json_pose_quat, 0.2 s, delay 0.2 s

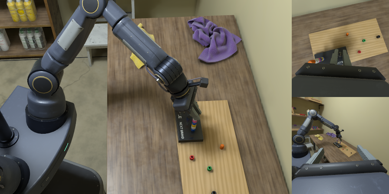R 359 -314 394, 34 93 -14, 92 -29 27, 110. L 609 260 130, 50 4 -87, 7 -100 -1, 14. Base. Camera 691 -465 1176, -21 56 -80, 94 35 0
{"right": {"position": [0.359, -0.314, 0.394], "rotation": [0.300, -0.553, -0.514, -0.582], "gripper": 0.110}, "left": {"position": [0.609, 0.260, 0.130], "rotation": [0.013, -0.965, -0.034, -0.259], "gripper": 0.014}, "base": [0.000, 0.000, 0.000]}

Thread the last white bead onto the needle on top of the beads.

{"right": {"rotation": [0.300, -0.553, -0.515, -0.583]}, "left": {"gripper": 0.029}}
